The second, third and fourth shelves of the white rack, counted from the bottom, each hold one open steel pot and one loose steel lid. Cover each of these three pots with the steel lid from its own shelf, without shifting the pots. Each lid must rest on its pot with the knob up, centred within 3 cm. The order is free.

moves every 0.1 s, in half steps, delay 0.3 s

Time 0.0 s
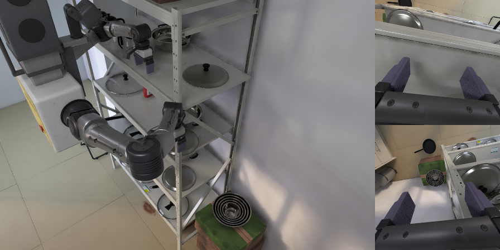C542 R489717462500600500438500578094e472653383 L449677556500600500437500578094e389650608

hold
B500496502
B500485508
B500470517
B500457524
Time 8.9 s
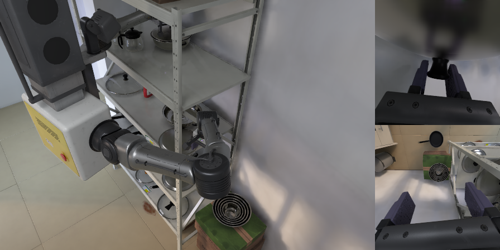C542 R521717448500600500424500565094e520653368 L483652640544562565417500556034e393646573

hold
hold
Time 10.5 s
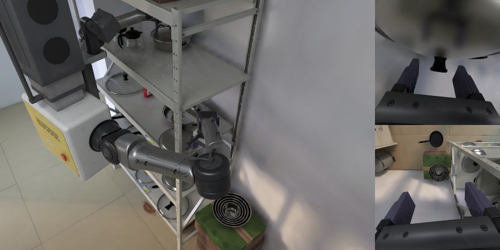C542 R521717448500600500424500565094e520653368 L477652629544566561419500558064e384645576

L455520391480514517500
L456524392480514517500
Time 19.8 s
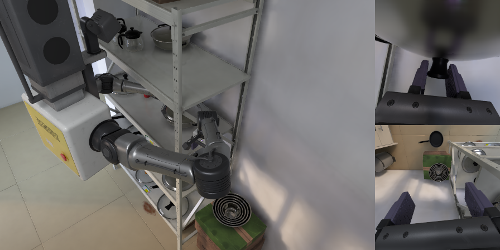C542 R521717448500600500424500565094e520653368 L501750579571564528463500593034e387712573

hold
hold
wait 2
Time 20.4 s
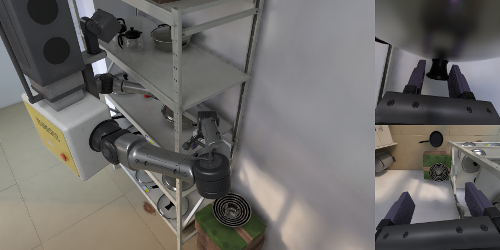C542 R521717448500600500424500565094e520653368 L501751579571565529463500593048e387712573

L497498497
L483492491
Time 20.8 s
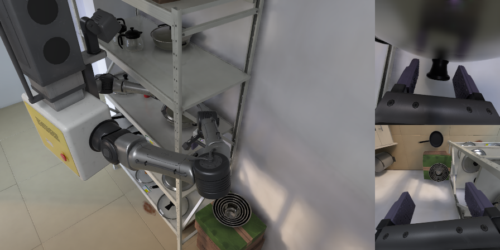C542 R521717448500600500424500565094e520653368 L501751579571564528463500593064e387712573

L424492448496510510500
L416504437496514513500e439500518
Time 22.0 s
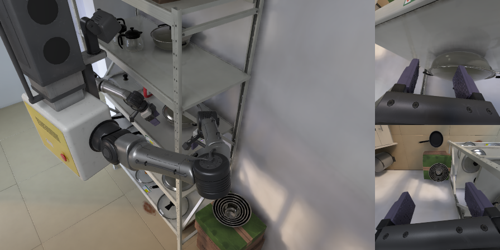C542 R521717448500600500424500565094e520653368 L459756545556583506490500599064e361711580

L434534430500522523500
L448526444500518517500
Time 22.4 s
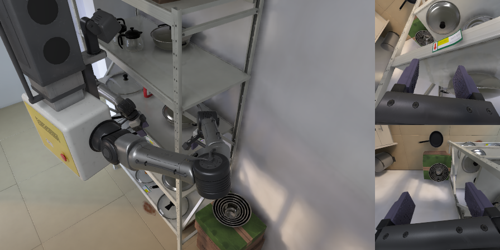C542 R521717448500600500424500565094e520653368 L443763529542591498506500600064e359713579

hold
L500500500
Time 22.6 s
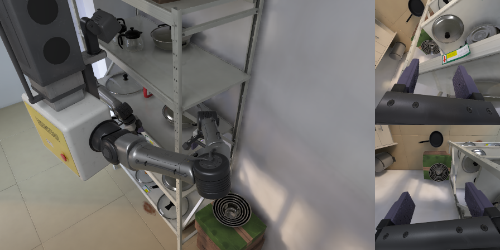C542 R521717448500600500424500565094e520653368 L437766522536593495513500599064e360715579

hold
hold
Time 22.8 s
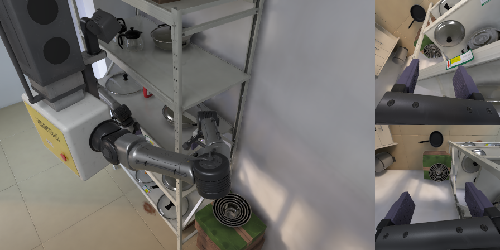C542 R521717448500600500424500565094e520653368 L435767520533594495515500599064e361715578

hold
R500502500 L500502500
R500506500e500508500 L500506500e500506500
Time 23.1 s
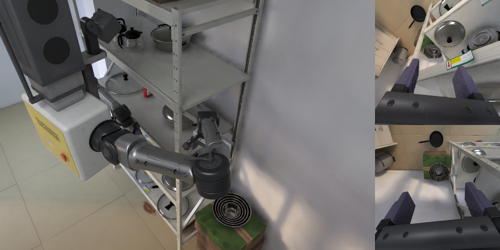C542 R521717448500600500424500565094e520653368 L435767520533594495515500599064e361715578

R500514500e500516500 L500514500e500514500
R500522500e500524500 L500522500e500522500
R500528500e500530500 L500528500e500530500
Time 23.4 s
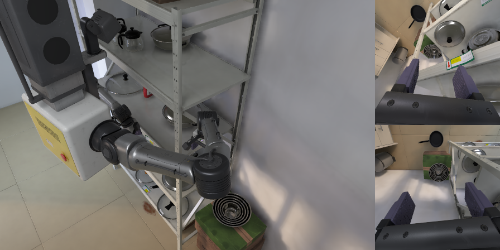C542 R521717448500600500424500565094e520653368 L435767520533594495515500599064e361715578

R500536500e500536500 L500536500e500536500
R500542500e500540500 L500542500e500540500
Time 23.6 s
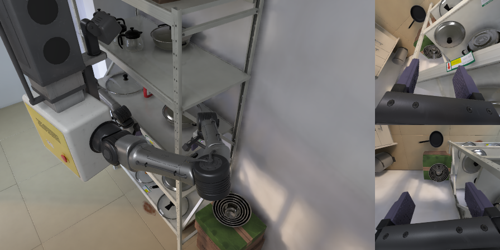C542 R521719448500600500424500565094e520655368 L435769520533594495515500599064e361717578

R500548500e501542501 L500548500e499544499
R500552500e501544501 L500552500e499546499
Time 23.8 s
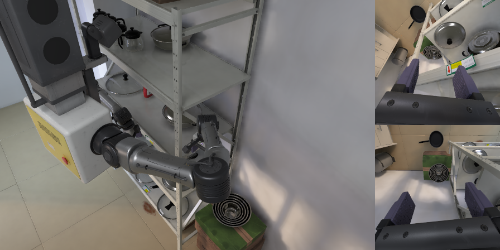C542 R521723448500600500424500565094e520658368 L435773520533594495515500599064e361720578

R500548500e501544501 L500548500e499546499
R500542500e500542500 L500542500e500542500
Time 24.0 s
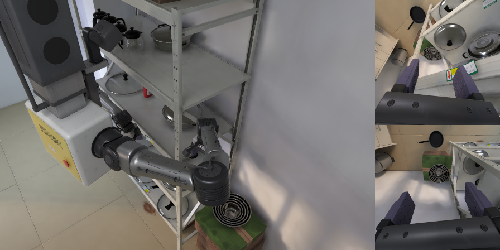C542 R522727448500600500424500565094e520662368 L435777520533594495515500599064e361724578

R500538500e500540500 L500538500e500540500
R500538500e500540500 L500538500e500538500
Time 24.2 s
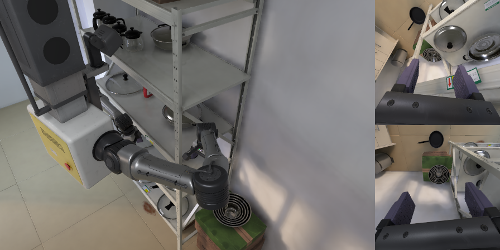C542 R521733448500600500424500565094e520667369 L435783520533594495515500599064e361729578

R500536500e500538500 L500536500e500538500
R500540500e500538500 L501538501e500538500
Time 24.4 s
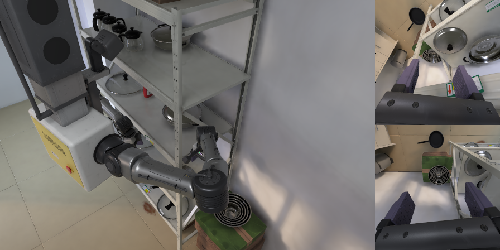C542 R521737448500600500424500565094e520672369 L435787520533594495515500599064e360734578

R500540500e500538500 L500540500e500540500
R500538500e500540500 L500540500e500540500
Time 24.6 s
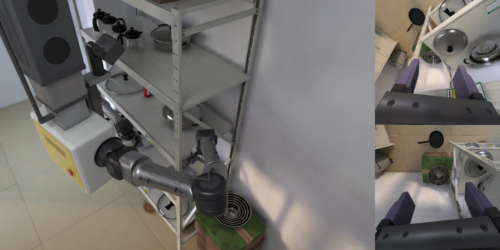C542 R521741448500600500424500565094e520676368 L435792520533594495515500599064e361738578

R500536500e500538500 L500538500e500538500
R500538500e500538500 L500538500e500538500
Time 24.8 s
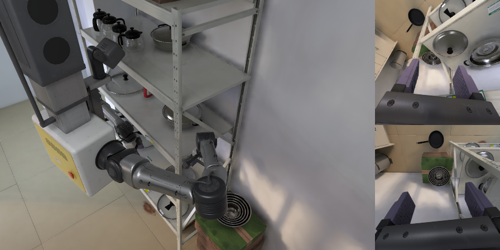C542 R521746448500600500424500565094e520680368 L435796520533594495515500599064e361742578

R500540500e500538500 L500538500e500538500
R500536500e500538500 L500536500e501538501
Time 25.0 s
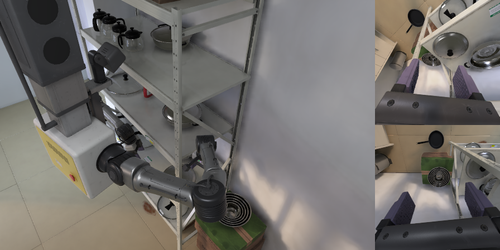C542 R521750448500600500424500565094e520684368 L435800520533594495515500599064e361746578

R500540500e500540500 L500540500e500540500
R500542500e500540500 L500540500e500540500
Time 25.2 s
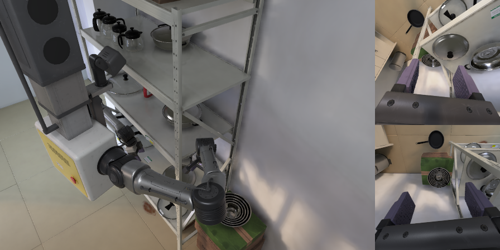C542 R521754448500600500424500565094e520688368 L435804520533594495515500599064e360750578

R500540500e500540500 L500540500e500540500
R500538500e500540500 L500540500e500540500
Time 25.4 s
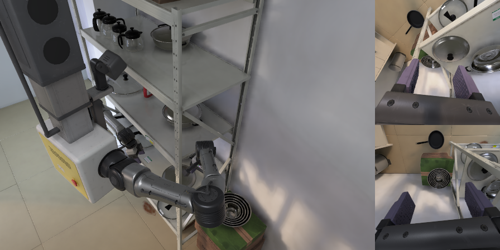C542 R521758448500600500424500565094e520692368 L435808520533594495515500599064e361754578

R500538500e500540500 L500540500e500540500
R500540500e500540500 L500538500e500540500
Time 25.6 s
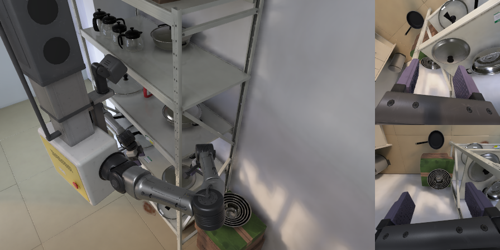C542 R521763448500600500424500565094e520697369 L435812520533594495515500599064e361759578

R500540500e500540500 L500538500e500540500
R500538500e500540500 L500538500e500538500
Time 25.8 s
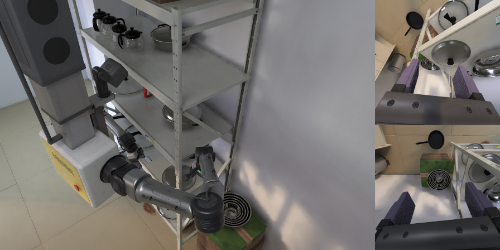C542 R521767448500600500424500565094e520701368 L435817520533594495515500599064e361763578

R500536500e500538500 L500538500e500538500
R500540500e500538500 L500540500e500538500
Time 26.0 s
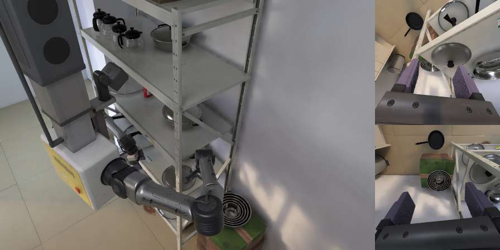C542 R521771448500600500424500565094e520705368 L435821520533594495515500599064e361767578

R500540500e500538500 L500540500e500538500
R500538500e500538500 L500536500e500538500
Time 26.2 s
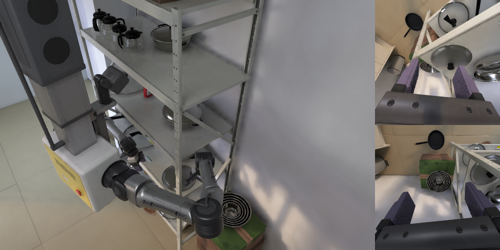C542 R521775448500600500424500565094e520709368 L435825520533594495515500599064e361772578

R500536500e500538500 L500536500e500538500
R500538500e500538500 L500538500e500538500
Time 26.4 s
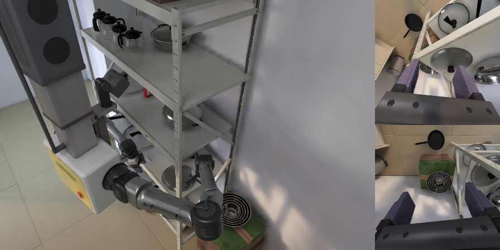C542 R521779448500600500424500565094e520713368 L435829520533594495515500599064e361776578

R500538500e500538500 L500538500e500538500
R500538500e500538500 L500538500e500538500
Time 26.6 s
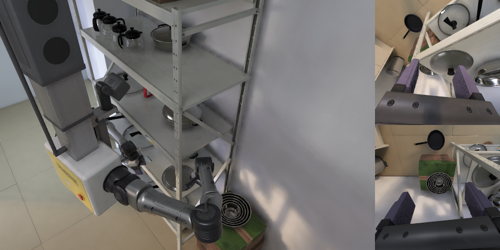C542 R521783448500600500424500565094e520717368 L435833520533594495515500599064e361780578

R500536500e500538500 L500538500e500538500
R500536500e500538500 L500536500e500536500
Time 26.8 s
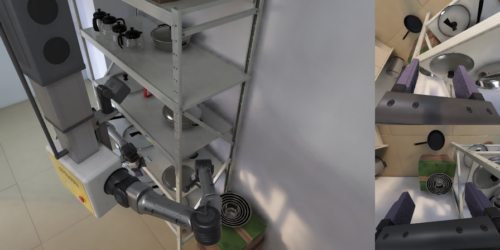C542 R521787448500600500424500565094e520721368 L435837520533594495515500599064e361784578

R500536500e500536500 L500536500e500536500
R500536500e500536500 L500536500e500536500
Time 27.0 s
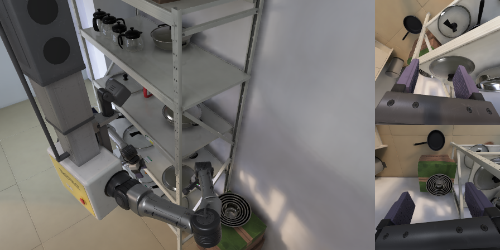C542 R521791448500600500424500565094e520726368 L435841520533594495515500599064e361788578

R500536500e500536500 L500536500e500536500
R500532500e499536499 L500532500e500534503
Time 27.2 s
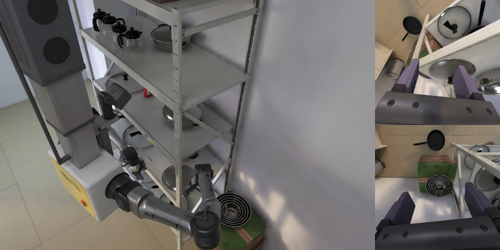C542 R521795448500600500424500565094e520730368 L435845520533594495515500599064e361792578

R500524500e497534497 L500524500e501530504
R500516500e499524499 L500516500e500522503
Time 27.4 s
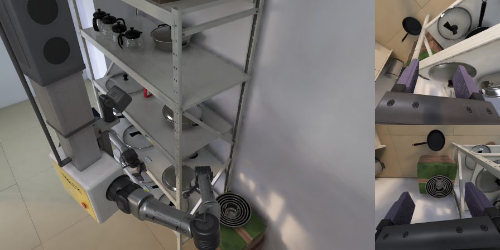C542 R521799448500600500424500565094e520733368 L435849520533594495515500599064e361796578

R500508500e500510500 L500508500e501510501
R500504500 Le500502500
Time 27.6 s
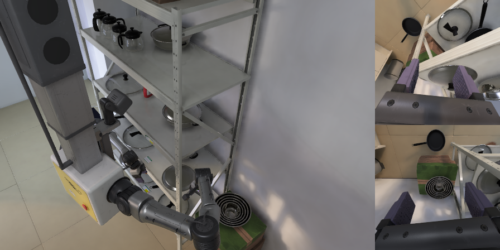C542 R521802448500600500424500565094e520737368 L435852520533594495515500599064e361799578

hold
hold
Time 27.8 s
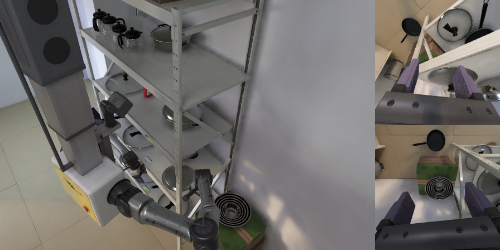C542 R521804448500600500424500565094e520740368 L435854520533594495515500599064e361802578

hold
L517498509499500496500
L537494520499502490500
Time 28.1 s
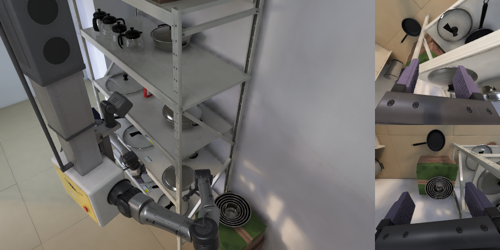C542 R521804448500600500424500565094e520740368 L435854520533594495515500599064e361802578

L560488533497502483500
L577486539497502477500
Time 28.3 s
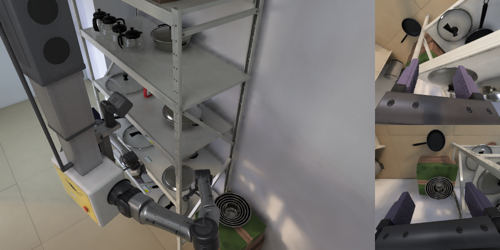C542 R521804448500600500424500565094e520740368 L435854520533594495515500599064e361802578

L589484542496502473500
L594484542496502470500
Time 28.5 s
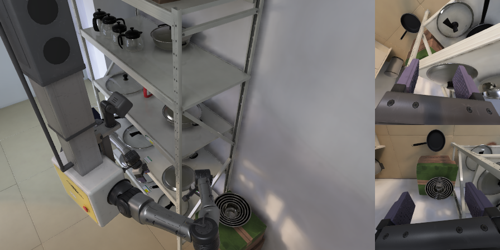C542 R521804448500600500424500565094e520740368 L440853523537593494516500599064e361802579

L599486541495502469500
L597488536493502467500
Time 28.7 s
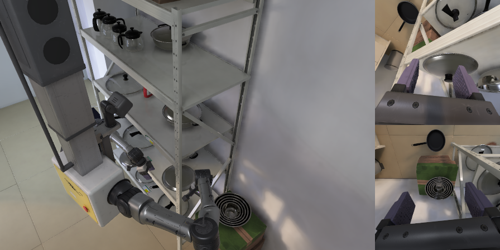C542 R521804448500600500424500565094e520740368 L449851527545589493516500599064e362801579

L594492531493502467500
L587496526496500470500
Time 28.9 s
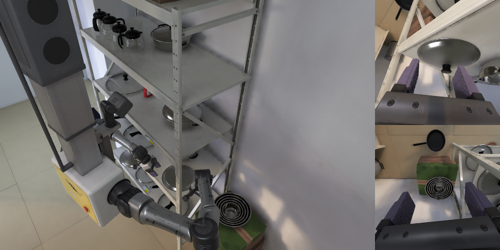C542 R521804448500600500424500565094e520740368 L459850532555583491517500599064e364801579

L568496518496500476500
L545498512497500483500
